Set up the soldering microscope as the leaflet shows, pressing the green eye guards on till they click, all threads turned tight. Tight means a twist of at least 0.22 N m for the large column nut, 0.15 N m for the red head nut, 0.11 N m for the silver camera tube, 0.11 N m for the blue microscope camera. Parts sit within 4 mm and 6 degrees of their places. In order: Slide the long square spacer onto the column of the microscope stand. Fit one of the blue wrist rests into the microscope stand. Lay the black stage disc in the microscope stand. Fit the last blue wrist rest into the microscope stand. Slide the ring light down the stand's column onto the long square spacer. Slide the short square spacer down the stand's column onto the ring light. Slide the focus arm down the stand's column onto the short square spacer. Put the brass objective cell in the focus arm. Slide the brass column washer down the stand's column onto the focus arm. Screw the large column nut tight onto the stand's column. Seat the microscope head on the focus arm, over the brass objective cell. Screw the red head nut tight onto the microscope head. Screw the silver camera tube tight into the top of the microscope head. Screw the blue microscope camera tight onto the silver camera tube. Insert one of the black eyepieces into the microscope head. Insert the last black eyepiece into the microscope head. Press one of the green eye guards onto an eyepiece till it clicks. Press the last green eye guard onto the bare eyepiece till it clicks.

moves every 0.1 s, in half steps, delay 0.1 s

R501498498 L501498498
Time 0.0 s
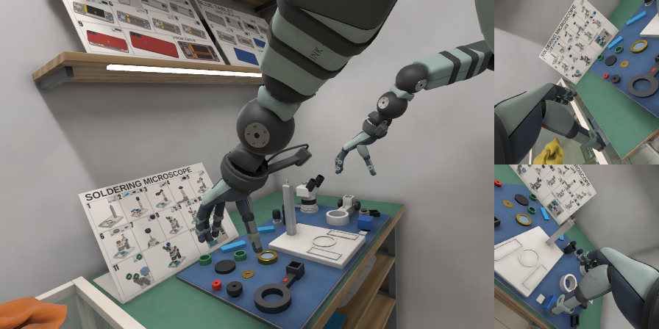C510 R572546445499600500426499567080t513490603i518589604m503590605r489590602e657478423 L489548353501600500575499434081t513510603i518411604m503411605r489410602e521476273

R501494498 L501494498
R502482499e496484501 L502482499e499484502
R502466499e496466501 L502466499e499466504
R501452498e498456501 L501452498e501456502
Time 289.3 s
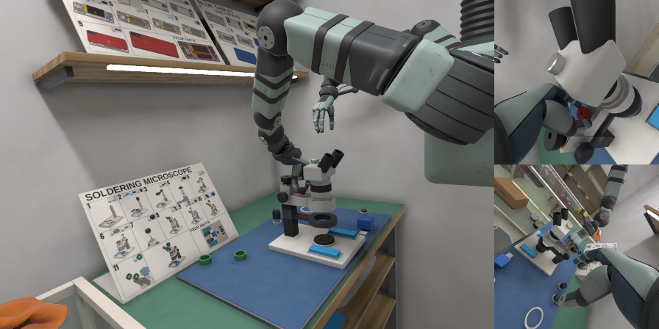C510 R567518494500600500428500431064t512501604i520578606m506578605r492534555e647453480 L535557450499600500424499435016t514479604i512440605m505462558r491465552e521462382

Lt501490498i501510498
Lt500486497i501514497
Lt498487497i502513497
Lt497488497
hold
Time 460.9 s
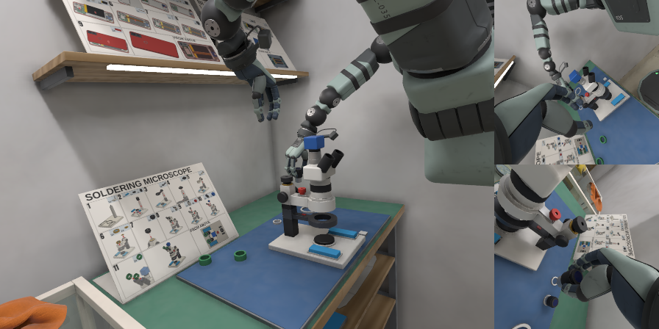C510 R543546480498597524416511447023t512520604i520555606m505557605r492536547e620456479 L511501398501600500442501419030t512482605i520440605m505439605r491466555e526448315

R555426451513470501500
R554428447513470501500
R551430441513468503500
R547432436513468503500
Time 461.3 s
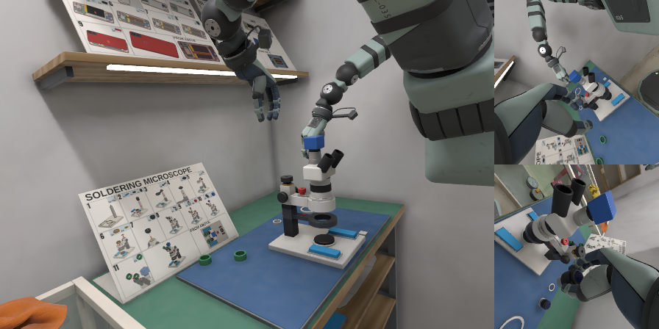C510 R552532470491595531428516433023t512520604i520555606m505557605r492536547e634444471 L511501398501600500442501419030t512482605i520440605m505439605r491466555e526448315

R545434433513470503500
R541438425514470505500e556478469
R535446419514468505500e551496491
R527454412512468507500e534508506
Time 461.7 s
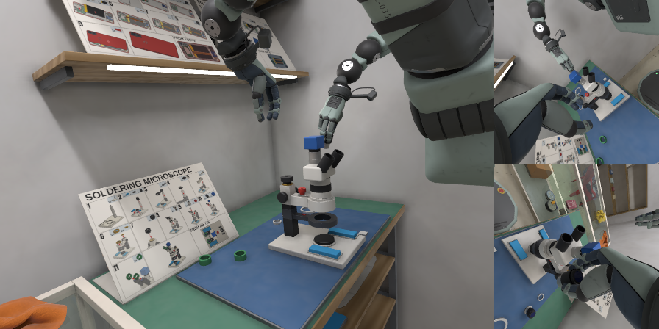C510 R560519454480590538445521420023t512520604i520555606m505557605r492536547e646439465 L511501398501600500442501419030t512482605i520440605m505439605r491466555e526448315

R518464409512470507500e513510511
R506480405512470507500e485506512
R495498402511468510500e455504512
R483518411509470510500e430506516
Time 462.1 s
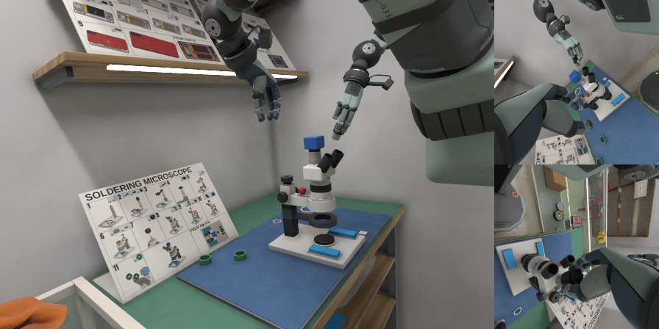C510 R561515431463584539465526410023t512520604i520555606m505557605r492536547e644440467 L511501398501600500442501419030t512482605i520440605m505439605r491466555e526448315

R475530426508474508500e418508509
R476534455506480507500e430508502
R482530480503488505500
R494516493
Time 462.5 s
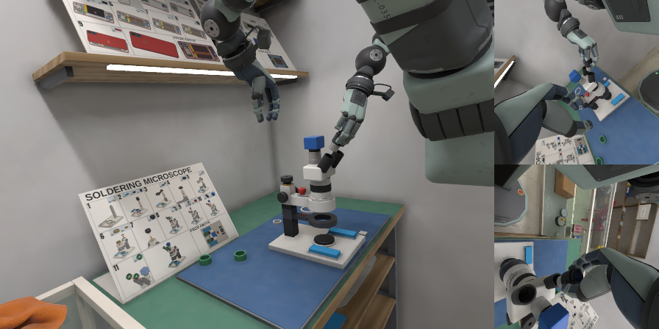C510 R555521422455581537475529408023t512521604i520555606m505557605r492536547e630442467 L510501398501600500442501419030t512482605i520440605m505439605r491466555e526448315

hold
hold
hold
hold
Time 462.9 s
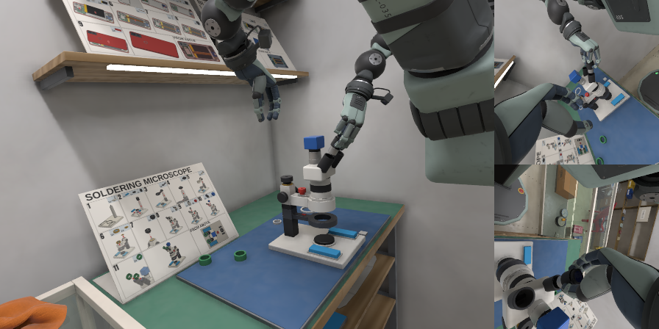C510 R556521422455581537475529407023t512521604i520555606m505557605r492536547e629442467 L511501398501600500442501419030t512482605i520440605m505439605r491466555e526448315

hold
R502500499
hold
hold
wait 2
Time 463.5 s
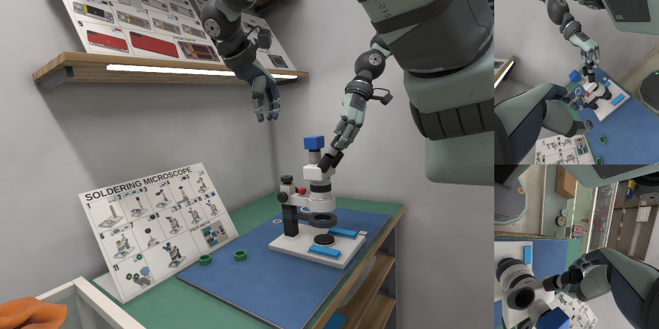C510 R555522422455581537475529407023t512521604i520555606m505557605r492536547e629442467 L511501398501600500442501419030t512482605i520440605m505439605r491466555e526448315

hold
hold
Rt501517495m500493498
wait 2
R502500501
R501504502498500499500
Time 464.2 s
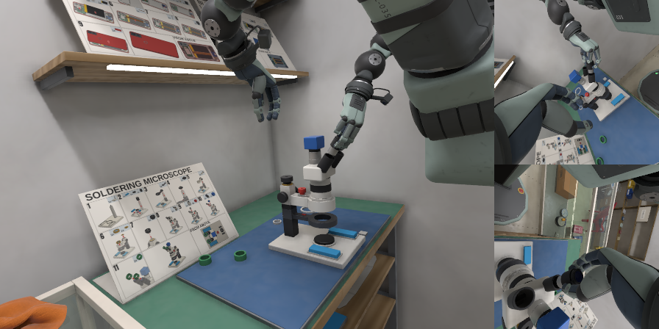C510 R555522422455581537475529407023t512521604i520555606m505557605r492536547e629442467 L511501398501600500442501419030t512482605i520440605m505439605r491466555e526448315

R499506502
R499508502499500498500
R499508502
R499508504
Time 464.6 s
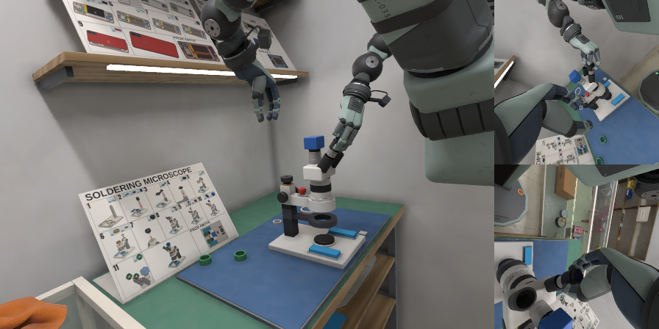C510 R554524423456582536476528407023t512521604i520555606m505557605r492536547e627443468 L510501398501600500442501419030t512482605i520440605m505439605r491466555e526448315

R499506504
R499506502
R499506502
R499506502
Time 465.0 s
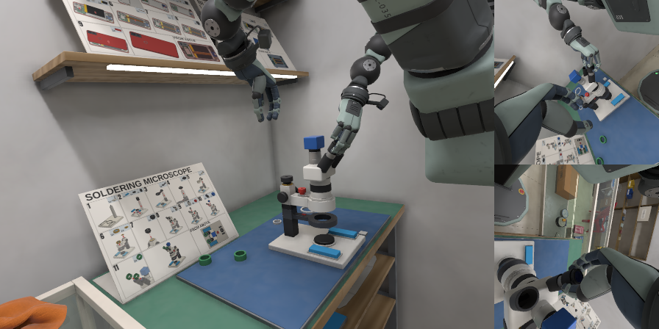C510 R553525424456582537476528407023t512521604i520555606m505557605r492536547e626443469 L511501398501600500442501419030t512482605i520440605m505439605r491466555e526448315

R499506502
R499508504
R499508504
R499506502
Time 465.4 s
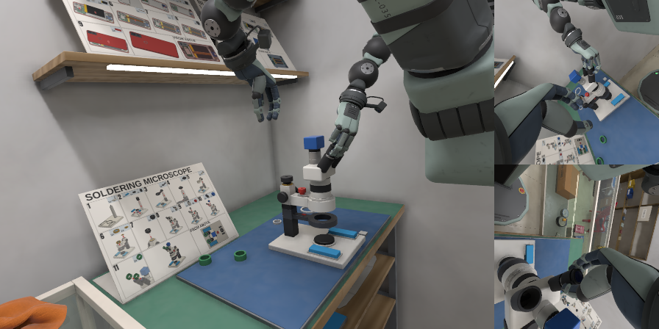C510 R553527425456582537476528407023t512521604i520555606m505557605r492536547e624444469 L511501398501600500442501419030t512482605i520440605m505439605r491466555e526448315

R501504502
hold
hold
Rt503517496i498489497
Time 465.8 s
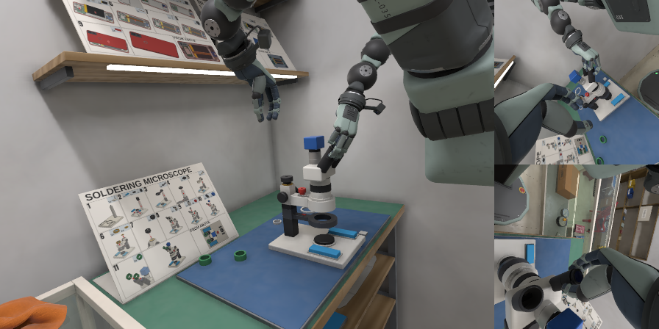C510 R552528425456582537476528407023t512521604i520555606m505557605r492536547e624444469 L511501398501600500442501419030t512482605i520440605m505439605r491466555e526448315

hold
R502500499t501509498i499495498m500496499
Rt499500500i501500500m500501500
Ri500501500
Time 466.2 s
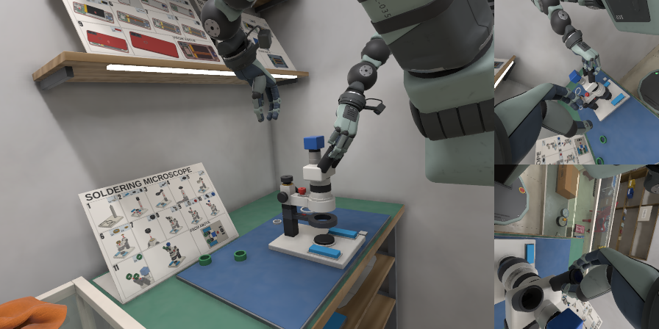C510 R552528425456582537476528407024t512519604i520556605m505557605r492536547e624444469 L511501398501600500442501419030t512482605i520440605m505439605r491466555e526448315

Rt499500500m500501500
Rt500500499i500501500m500501500
Rt500499500i500501500m500501500
Rt500495500i500505500m500505500
Rt501493500i500508500m500506500r500499504
Rt501496500r500498505
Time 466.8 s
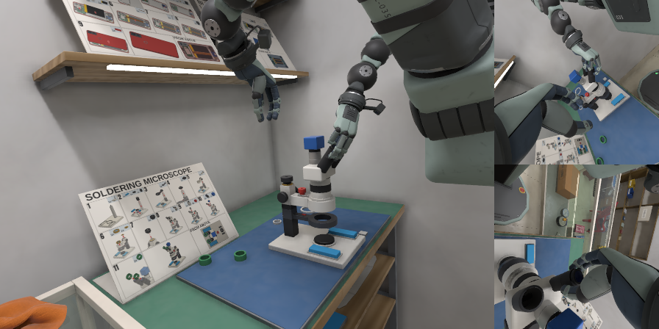C510 R552528425456582537476528407035t512515604i520562606m505563605r492536548e624445469 L510501398501600500442501419030t512482605i520440605m505439605r491466555e526448315

Rt501499500i500503500r500498506
Rr500499504
Rt500501500r500500503
hold
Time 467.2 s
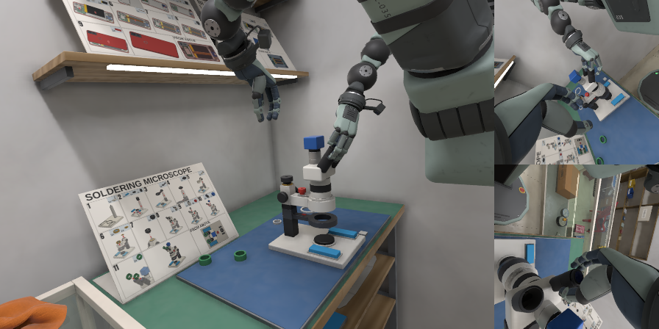C510 R552528425456582537476528407038t513514604i520565606m505565605r492534554e624445469 L511501398501600500442501419030t512482605i520440605m505439605r491466555e526448315

hold
R511484493t500498500i500502500m500502500r500500501
R520468489499502498500
R532454498498504499500
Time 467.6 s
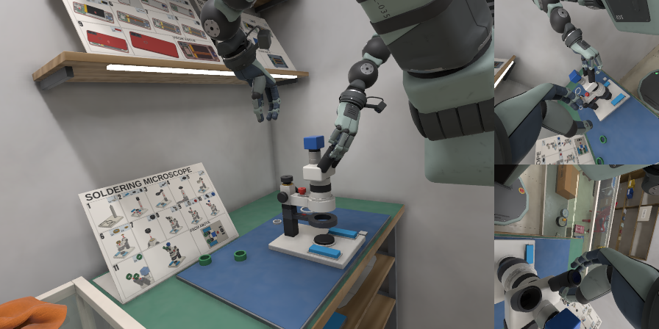C510 R554525424457583537475528407041t513513604i520566606m505566605r492534555e627443468 L510501398501600500442501419030t512482605i520440605m505439605r491466555e526448315

R543446514497508497500
R542458549494514493500
R534482584492520492500
R520502602490524492500
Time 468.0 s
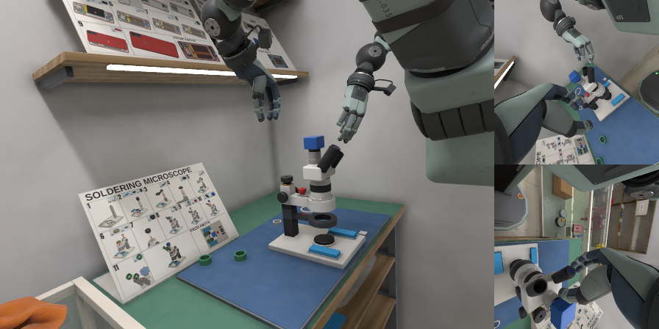C510 R562517436465586537465525410042t512512604i520566606m505567605r492534556e642445473 L511501398501600500442501419030t512482605i520440605m505439605r491466555e526448315

R508516603490524492500e533544541
R496528598491522490500e514542538
R489536594491522490500
R482542589490524492500
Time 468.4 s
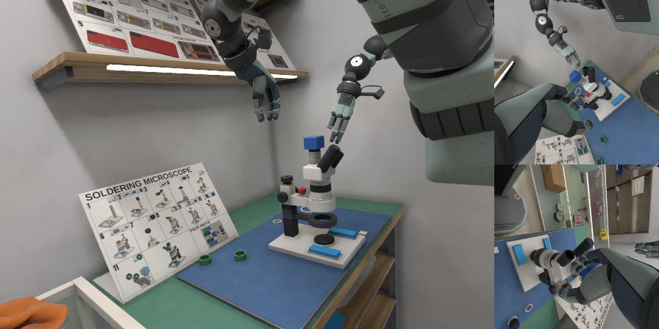C510 R561524458478591535452521415042t512512604i520566606m505567605r492534556e647454481 L511501398501600500442501419030t512482605i520440605m505439605r491466555e526448315

R477546587488524495500
R471552586488526495500
R467556581488526495500
R464560575488526495500
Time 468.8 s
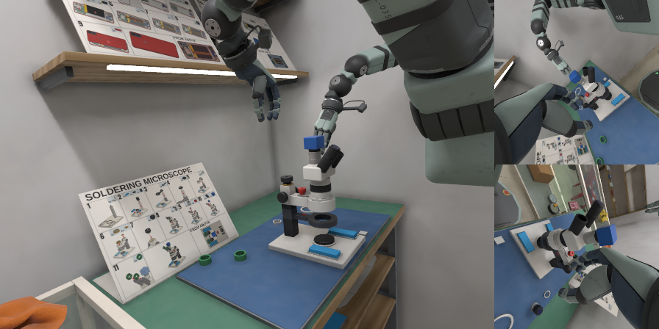C510 R556534475487594530439516423042t512512604i520566606m505567605r492534556e641461486 L511501398501600500442501419030t512482605i520440605m505439605r491466555e526448315

R460562570486526495500
R457564567486526495500
R454566563487528497500
R453568560485528500500
